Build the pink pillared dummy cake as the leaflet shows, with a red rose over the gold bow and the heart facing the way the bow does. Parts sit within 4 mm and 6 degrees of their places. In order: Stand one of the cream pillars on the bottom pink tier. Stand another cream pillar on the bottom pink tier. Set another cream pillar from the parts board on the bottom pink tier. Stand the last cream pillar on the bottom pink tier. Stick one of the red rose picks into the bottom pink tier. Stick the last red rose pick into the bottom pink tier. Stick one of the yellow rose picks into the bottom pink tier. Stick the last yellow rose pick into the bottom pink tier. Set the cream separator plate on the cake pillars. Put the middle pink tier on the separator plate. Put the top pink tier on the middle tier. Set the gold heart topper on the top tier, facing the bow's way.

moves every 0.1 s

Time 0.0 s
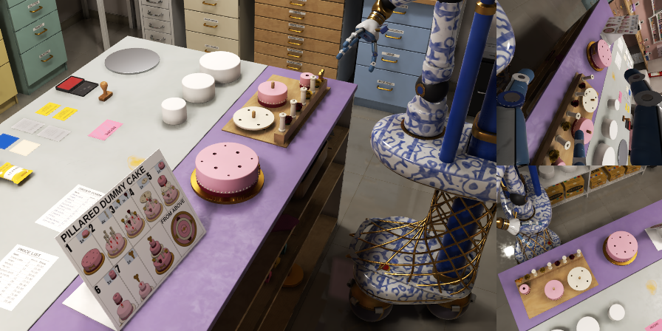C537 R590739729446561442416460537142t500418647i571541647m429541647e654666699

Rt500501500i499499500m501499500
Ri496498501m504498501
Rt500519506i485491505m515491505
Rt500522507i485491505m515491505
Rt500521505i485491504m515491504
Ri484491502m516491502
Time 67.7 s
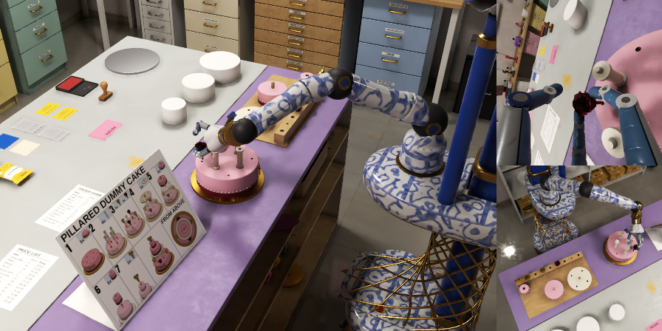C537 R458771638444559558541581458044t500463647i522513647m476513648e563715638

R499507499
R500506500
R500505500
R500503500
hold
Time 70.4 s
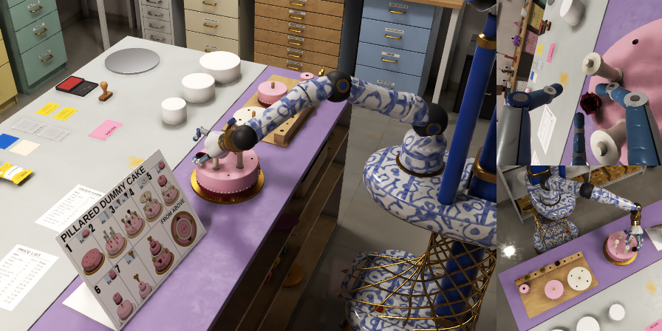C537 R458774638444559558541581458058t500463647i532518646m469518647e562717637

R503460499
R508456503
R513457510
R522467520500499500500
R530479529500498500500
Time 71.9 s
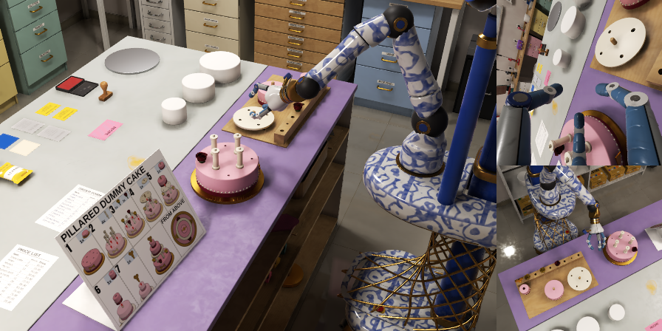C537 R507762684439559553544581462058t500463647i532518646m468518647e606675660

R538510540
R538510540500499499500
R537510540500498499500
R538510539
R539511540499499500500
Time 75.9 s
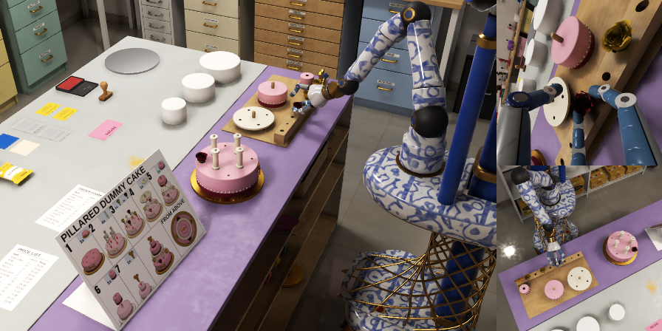C537 R544791734436560548548580464044t500463647i523512648m477511648e630686697

Ri488500496m512499496
Ri487501496m513501496
R500498500
R500490500
R500480500
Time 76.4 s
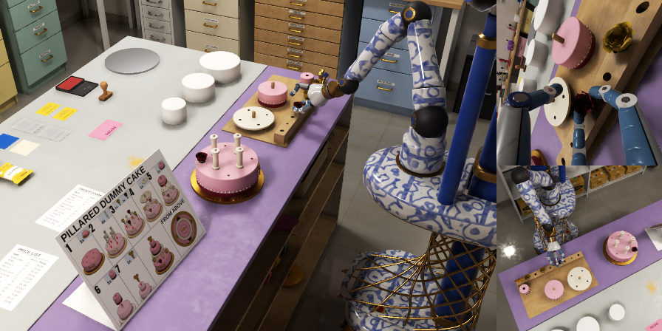C537 R544789734436560548548580464044t500463647i523513647m477513647e631685695

R500469499
R498462497
R492463486500498500500
R486470473499495500500
R481480463499494500500
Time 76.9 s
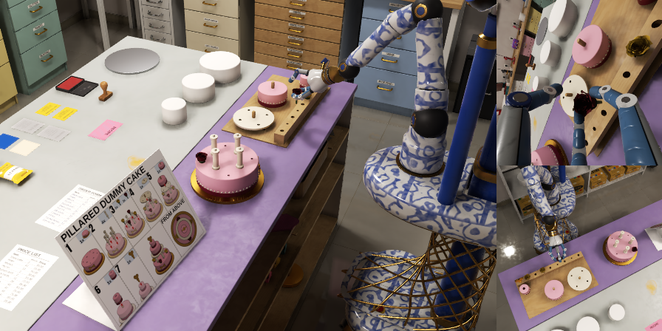C537 R541772728435560546549580465044t500463647i523513647m477513647e633674679

R478487457500493500500
R475493453500493500500
R475496452500492500500
R475497452500492500500
R476497452500493500500
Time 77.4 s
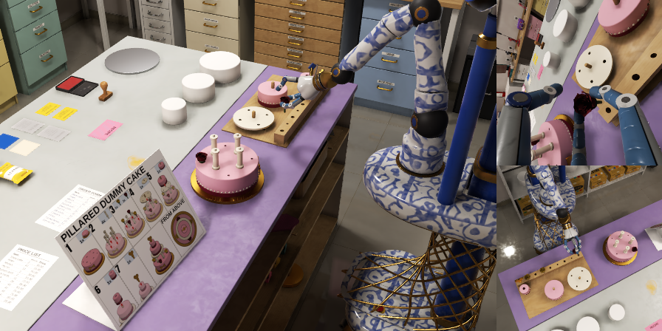C537 R528768703429560537553580472044t500463647i523513647m477513647e627671668

R475497451500493500500
R475497452499492500500
R476497452499492500500
R476498452500492500500
R475498452500492500500
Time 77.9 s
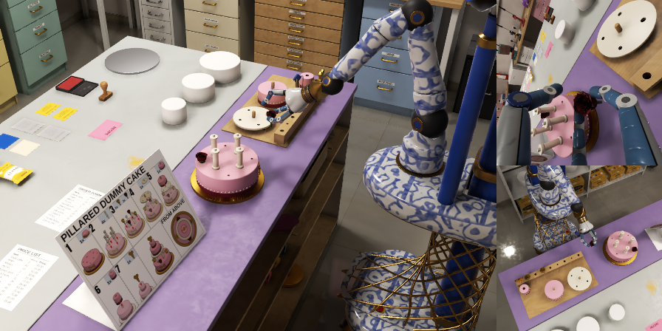C537 R515766677425560527557580480044t500463647i523513647m477513647e619671662

R475497452500492500500
R476497453500493500500
R477499453499493500500
R479501457499493500500
R481503462500494501500
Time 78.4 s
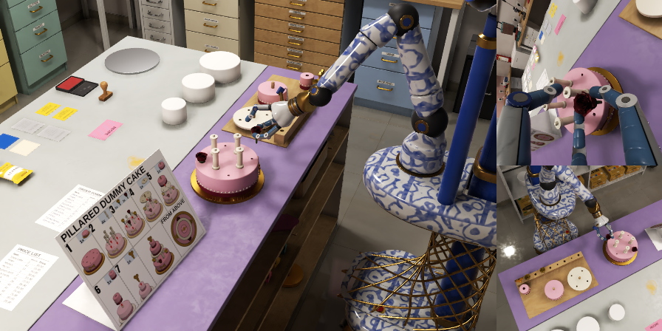C537 R502766652422561517559580487044t500463647i523513647m477513647e608674660

R486507474500496501500
R492510485500497500500
R497507494
hold
hold
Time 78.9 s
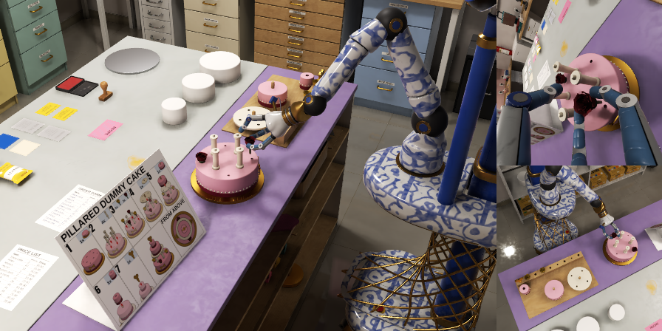C537 R498769644421560514559580490044t500463647i523513647m477513647e602677661

hold
hold
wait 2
R503504496
R506509493
R505510495
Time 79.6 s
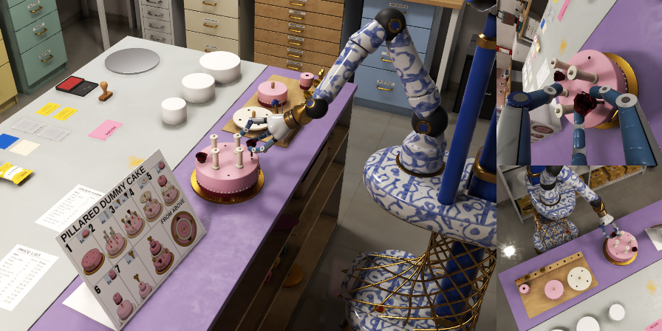C537 R499772642421560514559580490044t500463647i523513647m477513647e601678661

R501508499
R500506500
R500506500
hold
hold
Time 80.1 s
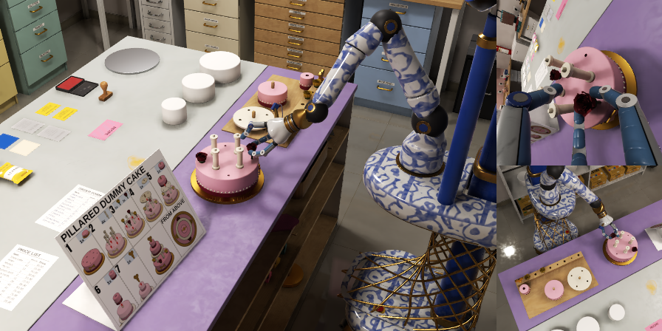C537 R499774642421560514559580490044t500463647i523513647m477513647e598680663

hold
R500507500
R500513500
R501515500
R501513500
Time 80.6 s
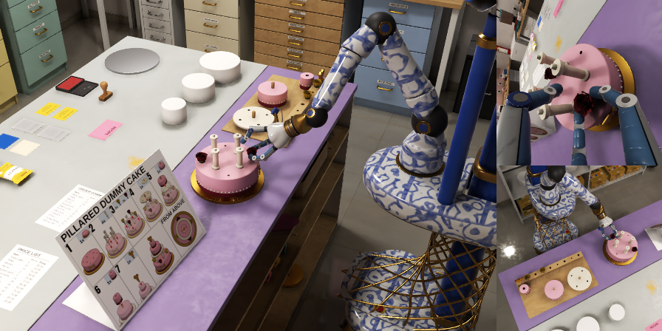C537 R500779642421560514559580490044t500463647i523513647m477513647e595682665

R501508500
R500503500
hold
hold
Ri505503500m495503500
Ri505503499m495503499
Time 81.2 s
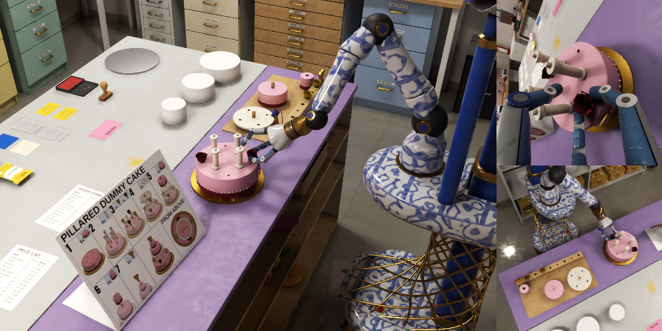C537 R500781642421560514559580490045t500463647i523513647m477513647e594684666

hold
Ri505503500m495503500
hold
hold
hold
Rm499501500
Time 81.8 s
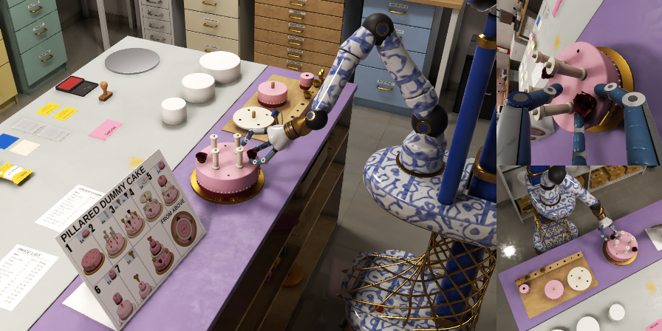C537 R500781642421560514559580490056t500463647i530517647m470517647e594684666

hold
hold
R502490500i502501500m499501500
R504481501
R510475509500502500500
R515474520500503500500
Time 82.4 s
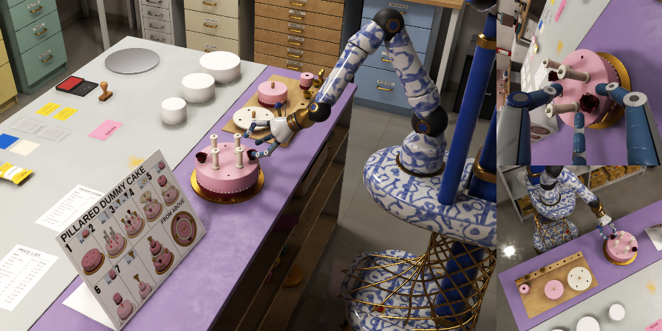C537 R503773645422560515559580489058t500463647i532518647m469518647e600679663

R520483531500505501500
R524494541500506501500
R525501546500507500500
R525503547500507500500
R525504548500508500500
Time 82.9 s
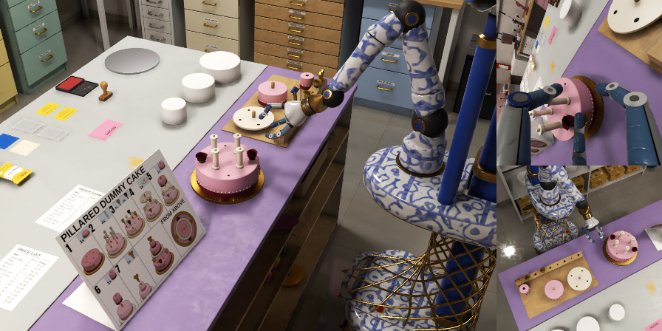C537 R516771667423559524556581482058t500463647i532518647m469518647e615672663

R526505549500508500500
R526505548501507500500
R526505548501507500500
R526505548500508500500
R526505548500508501500
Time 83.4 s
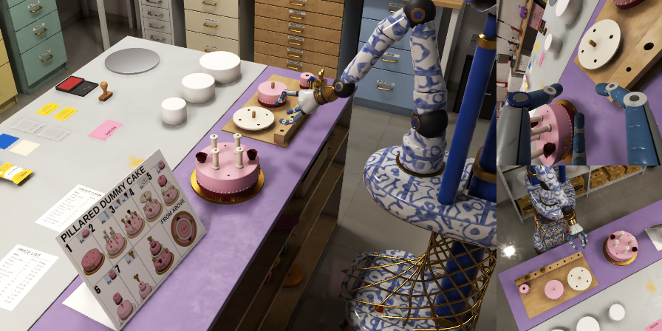C537 R530774693427559534553581474058t500463647i532518647m469518647e623671668

R526505548501508501500
R526505548501508500500
R526505548500508500500e517506520
R526505548500507500500e519507523
R527505549501507500500e521509523
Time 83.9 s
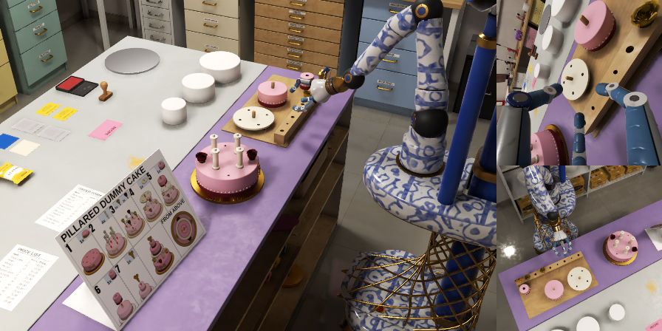C537 R544776719432559544549581468058t500463647i532518647m469518647e632674678

R526505548501508500500e522511523
R526505547500508501500e520511521
R526505547500508501500e517510517
R525505544501507500500e515509515
R522504540501506500500
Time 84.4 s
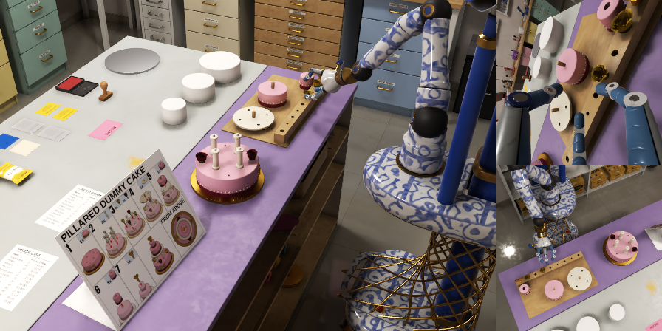C537 R558779744438558553544582462058t500463647i532518647m469518647e643680689

R517503530501505500500
R511502520500504500500
R506500510
hold
hold
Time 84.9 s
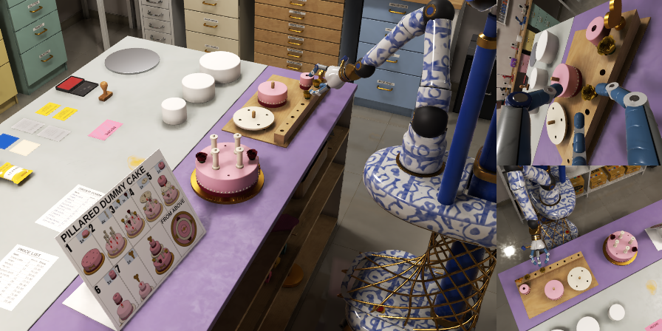C537 R562780752440558555542582460058t500463647i532518647m469518647e646682692

R499500499
hold
hold
hold
R496505503
R491511507501500500500
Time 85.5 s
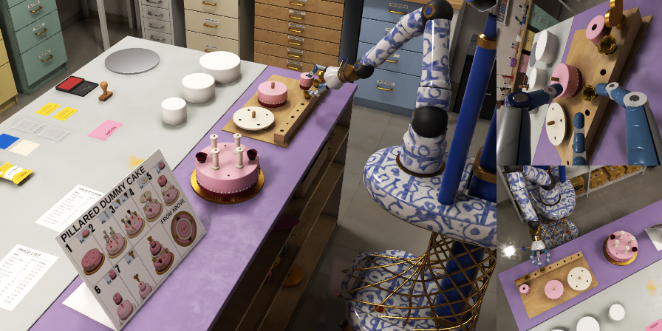C537 R561781753440558555542582460058t500463647i532518647m469518647e646683693

R486518510
R485521511
R489519508
R495514504
R499508501
